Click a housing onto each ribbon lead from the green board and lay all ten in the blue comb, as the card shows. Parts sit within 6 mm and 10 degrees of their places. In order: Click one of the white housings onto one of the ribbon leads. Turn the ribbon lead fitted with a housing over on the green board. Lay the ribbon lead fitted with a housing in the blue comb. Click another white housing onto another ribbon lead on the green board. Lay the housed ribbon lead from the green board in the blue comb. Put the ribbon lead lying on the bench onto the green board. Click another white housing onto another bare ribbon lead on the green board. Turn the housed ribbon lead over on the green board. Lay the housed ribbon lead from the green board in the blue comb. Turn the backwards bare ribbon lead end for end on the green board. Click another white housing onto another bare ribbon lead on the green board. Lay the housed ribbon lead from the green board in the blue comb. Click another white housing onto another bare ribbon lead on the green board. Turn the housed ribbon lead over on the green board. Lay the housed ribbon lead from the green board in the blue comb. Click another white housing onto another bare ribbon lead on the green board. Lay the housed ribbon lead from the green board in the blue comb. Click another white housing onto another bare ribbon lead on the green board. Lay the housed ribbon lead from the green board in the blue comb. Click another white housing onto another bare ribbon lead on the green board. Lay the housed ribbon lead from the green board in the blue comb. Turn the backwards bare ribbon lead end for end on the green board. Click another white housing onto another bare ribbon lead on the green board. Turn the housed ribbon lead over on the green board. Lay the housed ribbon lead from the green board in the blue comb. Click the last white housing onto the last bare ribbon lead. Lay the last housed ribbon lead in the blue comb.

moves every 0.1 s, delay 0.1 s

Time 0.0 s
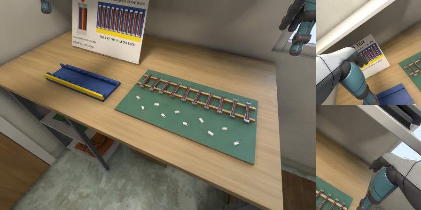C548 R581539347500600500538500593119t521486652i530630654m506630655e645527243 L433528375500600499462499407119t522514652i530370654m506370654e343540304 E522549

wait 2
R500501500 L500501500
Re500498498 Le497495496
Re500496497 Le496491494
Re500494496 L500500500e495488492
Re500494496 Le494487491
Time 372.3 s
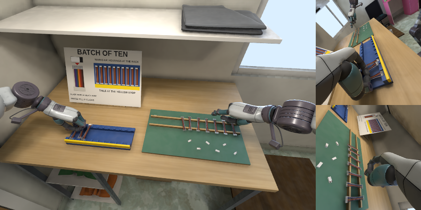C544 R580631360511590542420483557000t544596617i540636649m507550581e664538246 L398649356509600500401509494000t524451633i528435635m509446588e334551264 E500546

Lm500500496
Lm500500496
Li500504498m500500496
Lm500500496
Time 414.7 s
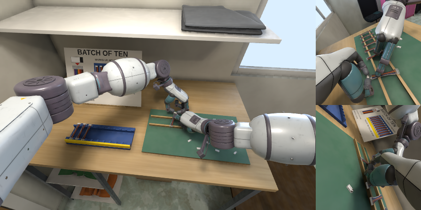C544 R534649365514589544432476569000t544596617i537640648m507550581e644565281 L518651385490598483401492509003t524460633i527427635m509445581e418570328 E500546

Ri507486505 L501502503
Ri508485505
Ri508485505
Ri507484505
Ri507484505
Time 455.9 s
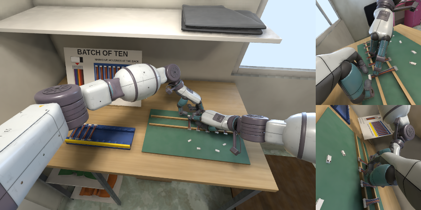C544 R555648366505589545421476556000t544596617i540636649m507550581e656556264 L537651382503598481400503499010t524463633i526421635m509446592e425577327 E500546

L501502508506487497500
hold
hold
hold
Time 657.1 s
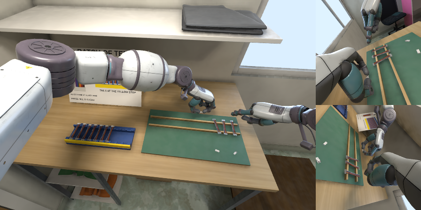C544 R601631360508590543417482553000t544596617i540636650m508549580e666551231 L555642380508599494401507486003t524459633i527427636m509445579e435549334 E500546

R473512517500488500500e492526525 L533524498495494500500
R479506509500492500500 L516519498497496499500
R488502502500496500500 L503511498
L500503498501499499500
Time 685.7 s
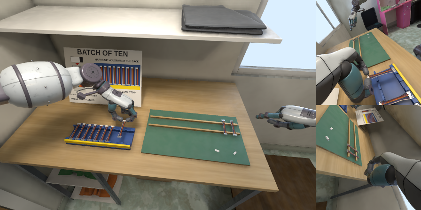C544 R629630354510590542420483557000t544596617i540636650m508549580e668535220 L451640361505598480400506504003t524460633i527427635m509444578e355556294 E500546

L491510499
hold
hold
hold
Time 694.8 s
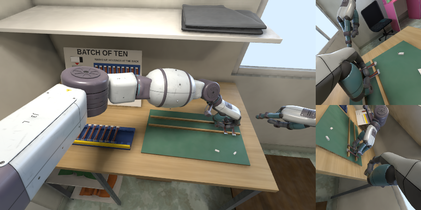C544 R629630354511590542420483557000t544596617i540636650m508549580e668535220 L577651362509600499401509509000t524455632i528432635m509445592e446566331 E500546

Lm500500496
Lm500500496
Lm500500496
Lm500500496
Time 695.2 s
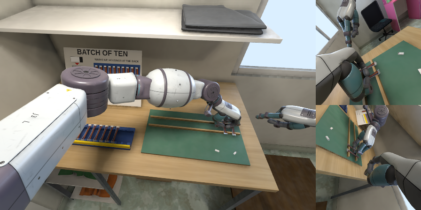C544 R629630354511590542420483557000t544596617i540636650m508549580e668535220 L577651362509600499401509509000t524455632i528433635m509446587e446566331 E500546

hold
L498496501
L496489501m500499498
L490483502500495500500
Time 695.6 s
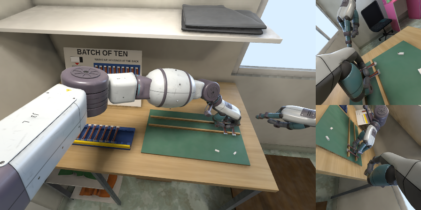C544 R629630354510590542420483557000t544596617i540636650m508549580e668535220 L577650362509600499401509509000t524455632i528433635m509446583e445565331 E500546

L483483502500487500500
L481487503500481500500e481456508
L485492502500479500500e487459506
L490496501500479500500e491477503
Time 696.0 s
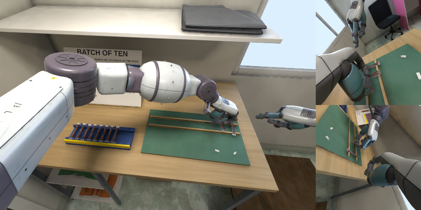C544 R629630354511590542420483557000t544596617i540636650m508549580e668535220 L571644363509600501401509490000t524455632i528433635m509445582e438550334 E500546

L492498500499479500500e485503499
L491497502500477500500e479527495
L489497503500474500500e477543491
L487497503501471499500e481543490
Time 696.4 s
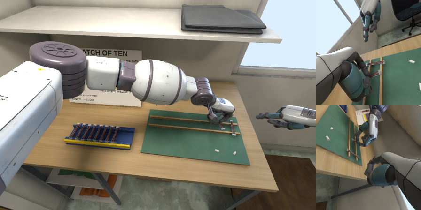C544 R629630354510590542420483557000t544596617i540636650m508549580e668534220 L566643363508600503409508460000t524455632i528433635m509445582e430557332 E500546

L486496503501468500500
L486496503501465500500
L485497503501464500500
L485499502501464500500e510521494
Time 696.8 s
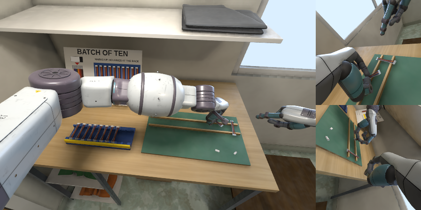C544 R629630354510590542420483557000t544596617i540636650m508549580e668534220 L561641365507600506436509424000t524455632i528433635m509445582e427570329 E500546

L484500501501464501500t501497500i500503499e516516496
L485500501501464501500e521514497
L485501500500464501500e525516497
L485500501500464502500e528513498
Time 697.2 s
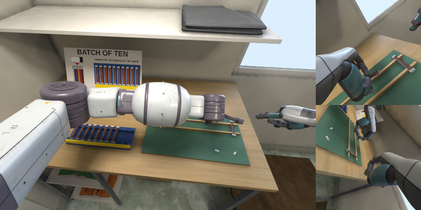C544 R629630354511590542420483557000t544596617i540636650m508549580e668535220 L554641366504600509481509402000t524455633i528433635m509445582e433577327 E500546

L485501500499464502500e531506500
L485502500500464502500e531507498
L486501501500464502500e532510496
L486503500499464502500e532516493
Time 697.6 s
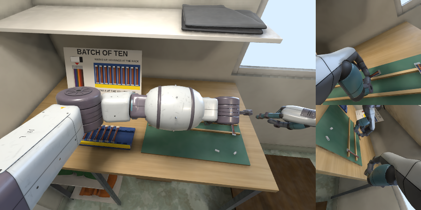C544 R629630354511590542420483557000t544596617i540636650m508549580e668535220 L548641366499600509531509405000t524455633i528433635m509445582e443581326 E500546

L485503499499464502500e531509495
L486503499499464502500e530480506
L487504499499464502500e530453515
L486503501499464502500e530445516
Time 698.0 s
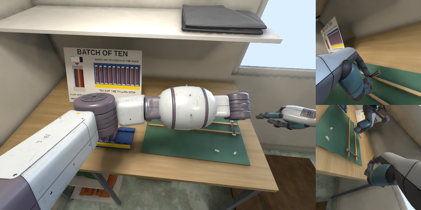C544 R629630354511590542420483557000t544596617i540636650m508549580e668535220 L542642366495600507573508432000t524455633i528433635m509445582e454576327 E500546

L486502501498464501500e528454510
L485503501498467501500e521469505
L481507501498472501500e510484502
L479512501497480501500e500496501
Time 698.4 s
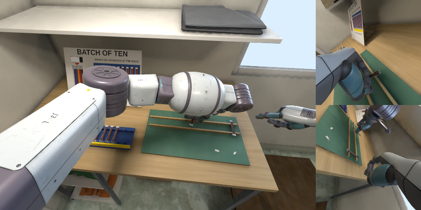C544 R629630354511590542420483557000t544596617i540636650m508549580e668535220 L535643367492600505596509474000t524455633i528433635m509445582e461563330 E500546

L483513502498489500500e495505500
L489514501e494512498
L495512501e497513497
L499508500e500508498
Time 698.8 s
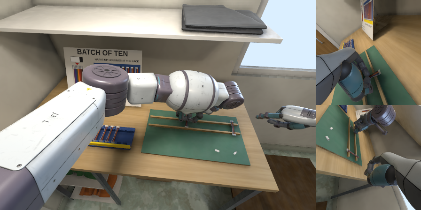C544 R629630354511590542420483557000t544596617i540636650m508549580e668535220 L529649367491600502599509487000t524455633i528433635m509445582e459566330 E500546

L501505500
L500503499
L500501500
hold
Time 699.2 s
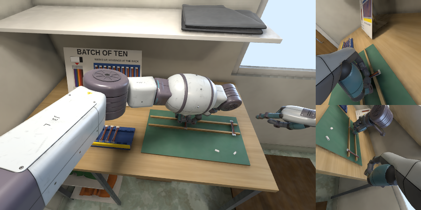C544 R629630354510590542420483557000t544596617i540636650m508549580e668535220 L529651367491600501599509487000t524455633i528433635m509445582e459567329 E500546

hold
hold
Lt501498499i500502499
Lt500499500i500501500
Lt500501500i500499500
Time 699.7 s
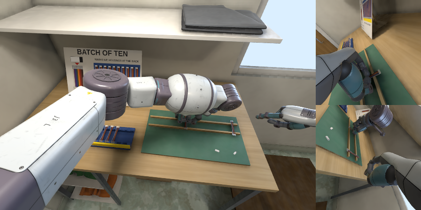C544 R629630354511590542420483557000t544596617i540636650m508549580e668535220 L529651367491600501599509487000t524455633i528433635m509445582e460567329 E500546

hold
Lt500502500i500498500
Lt500502500i500498500
Lt500505500i499495500
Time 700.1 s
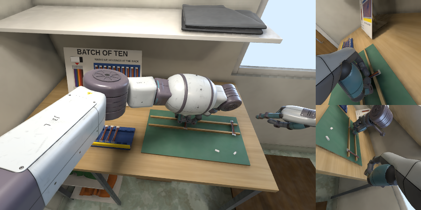C544 R629630354511590542420483557000t544596617i540636650m508549580e668535220 L529651367491600501599509487000t524456633i528431635m509445582e460567329 E500546

Lt500508500i498490500m500501505
Li499491500m500500507
Lt500503500m500500507
Lm500500506
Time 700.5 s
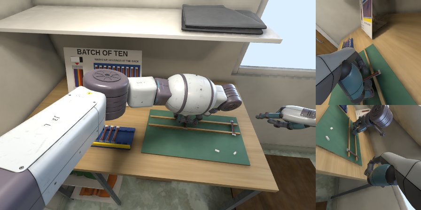C544 R629630354511590542420483557000t544596617i540636650m508549580e668535220 L529651367491600501599509487010t524463633i526422635m509445588e460567329 E500546

hold
L500501500
L500502500
L500503500m499500501
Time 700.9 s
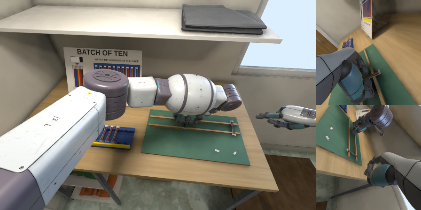C544 R629630354511590542420483557000t544596617i540636650m508549580e668535220 L529651367491600501599509487009t524463633i526421635m509446592e460567329 E500546

L500504500
Lm500500501
L500502500
L500499500
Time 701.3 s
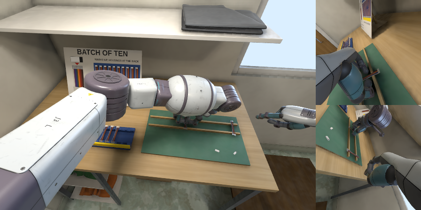C544 R629630354511590542420483557000t544596617i540636650m508549580e668535220 L529652367491600501599509487009t524463633i526421635m509446593e460568329 E500546

L500496499
L500491500
L500487500e498490503
L500484500500504500500
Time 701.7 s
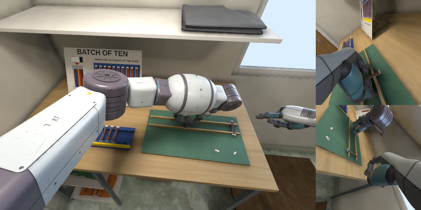C544 R629630354511590542420483557000t544596617i540636650m508549580e668534220 L529649367491600501599509487009t524463633i526421635m509446593e459566330 E500546

L499482500500511500500
L499485499499513500500e488492503
L499491500500508500500e493498501
hold
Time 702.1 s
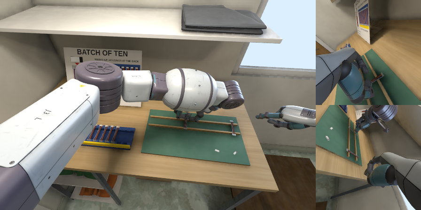C544 R629630354511590542420483557000t544596617i540636650m508549580e668535220 L529643367492600502596509474009t524463633i526421635m509446593e456562331 E500546

hold
L501501500
hold
hold
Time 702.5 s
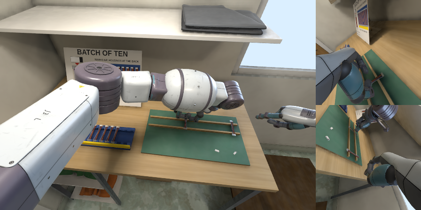C544 R629630354510590542420483557000t544596617i540636650m508549580e668535220 L529644367492600503596509474009t524463633i526421635m509446593e455562331 E500546

L500499500
L501499500
hold
hold
hold
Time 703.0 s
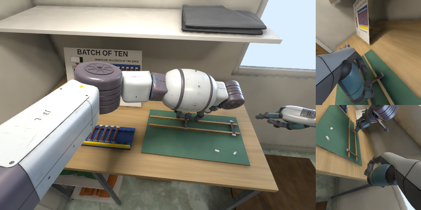C544 R629630354511590542420483557000t544596617i540636650m508549580e668535220 L529643367492600503596509474009t524463633i526421635m509446593e456562331 E500546

L499497500499505496500e491489504
L499494499497511493500e481478507
L501490496496519491500e473474507
L504489491495526491500e469478505
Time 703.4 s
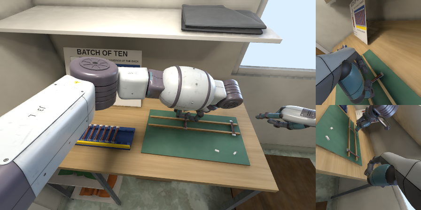C544 R629630354510590542420483557000t544596617i540636650m508549580e668534220 L530642367498600501593502464009t524463633i526421635m509446593e449555333 E500546

L507489489495531492500e468481503
L509492487494533492500e469485502
L510494486493534493500e469495500
L511495486493534495500
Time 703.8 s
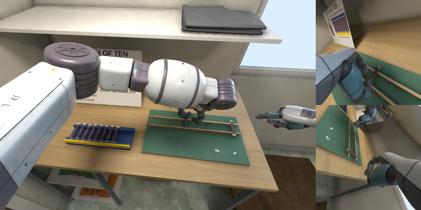C544 R629630354510590542420483557000t544596617i540636650m508549580e668535220 L533638362508599492569489428009t524463633i526421635m509446593e438550334 E500546

L511497486494534496500
L513497486494534496500
L513498486494534497500e485494499
L513499485495534498500e489493500
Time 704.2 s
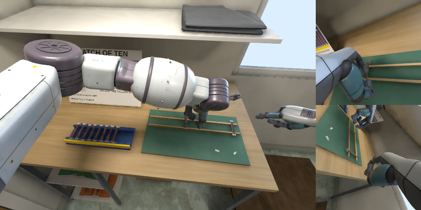C544 R629630354510590542420483557000t544596617i540636650m508549580e668535220 L538637356505598480527479406009t524463633i526421635m509446593e431548334 E500546

L513500485496534499500e492493500
L513501484497534500500e495496500
L514500485498534500500e497496500
L514502483498534500500e499498500
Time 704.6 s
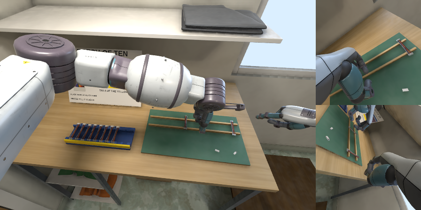C544 R629630354511590542420483557000t544596617i540636650m508549580e668535220 L543636349494597475480474405009t524463633i526421635m509446593e429545334 E500546

L513503483500534499500e499498500
L513503484501534498500e499498500
L513505483501533498500e499500500
L513505483502533497500e500501500
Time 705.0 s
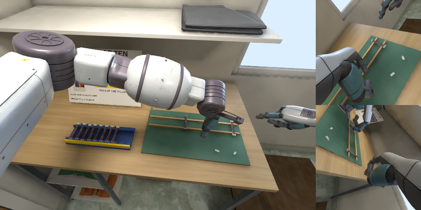C544 R629630354511590542420483557000t544596617i540636650m508549580e668534220 L548637342484597481438475426009t524463633i526421635m509446593e430544334 E500546

L512506483502534496500e498503499
L511507484502534495500e497504499
L510509485502534494500e497505499
L509511485501534493500e497509499
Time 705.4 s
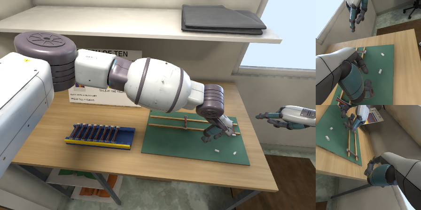C544 R629630354511590542420483557000t544596617i540636650m508549580e668535220 L553640336483598493409481462009t524463633i526421635m509446593e429545334 E500546

L508512487500533492500e496512499
L507513489500532491500e496516498
L505516491499531491500
L503516495498529491500e494539493
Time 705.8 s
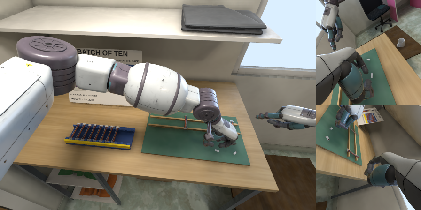C544 R629630354511590542420483557000t544596617i540636650m508549580e668535220 L556645331492600501401492507009t524463633i526421635m509446593e428551333 E500546

L501514497497524491500e490547490
L499511499496517491500
L499505501497509493500
hold
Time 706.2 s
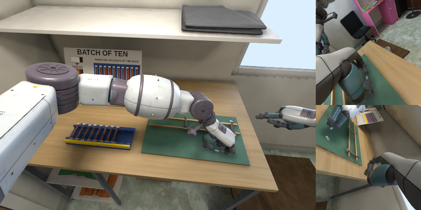C544 R629630354511590542420483557000t544596617i540636650m508549580e668535220 L557650330505600498407505537009t524463633i526421635m509446593e424567329 E500546

L501500500
hold
hold
hold
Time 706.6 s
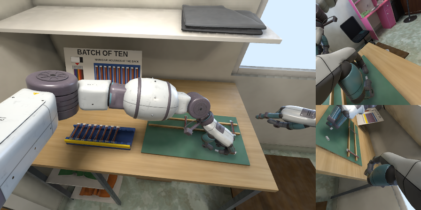C544 R629631354511590542420483557000t544596617i540636650m508549580e668535220 L557650330506600498408507538009t524463633i526421635m509446593e424567329 E500546

hold
L499501500
hold
hold
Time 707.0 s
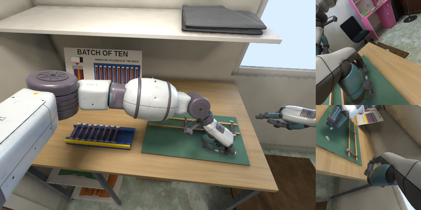C544 R629630354511590542420483557000t544596617i540636650m508549580e668535220 L557650330506600498408507537009t524463633i526421635m509446593e424567329 E500546

hold
L506502503499499500500
L512504504499498500500
L511506503
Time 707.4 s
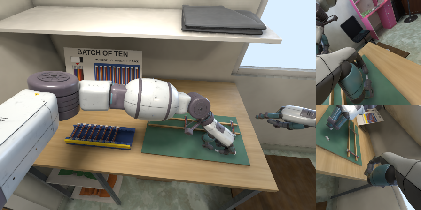C544 R629630354511590542420483557000t544596617i540636650m508549580e668535220 L560651331506600497407507536009t524463633i526421635m509446593e426569329 E500546

L506506502
L501506501
L500506500
hold
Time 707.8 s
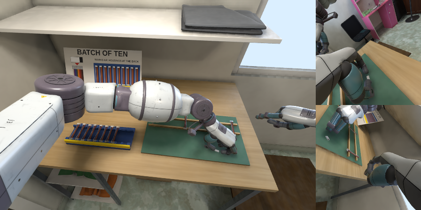C544 R629630354511590542420483557000t544596617i540636650m508549580e668535220 L561654331506600497407507536009t524463633i526421635m509446593e428570329 E500546

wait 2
Lt500498501i500504500
Lt500496501i500505500
Li500505500
Lt500496500i501505500
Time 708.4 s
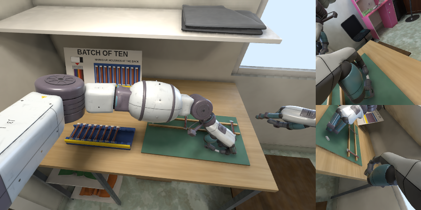C544 R629630354511590542420483557000t544596617i540636650m508549580e668535220 L561654331506600497407507536006t524461633i526425636m509446593e428570329 E500546

Lt500497500i501505500
Lt500501500i500501500
Lt500499499i500502498m500500499
Lt500497499i500503498m500500496
Lt501496499i501504499
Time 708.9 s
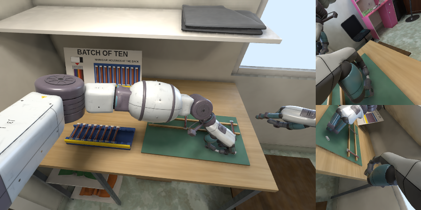C544 R629631354511590542420483557000t544596617i540636650m508549580e668535220 L561654331506600497407507536004t524461633i527428635m509446593e428570329 E500546

Li501504499m500500496
Lt501496499m500500496
Lt501495499i501505498m500500496
Lt501494498i501506497m500500496
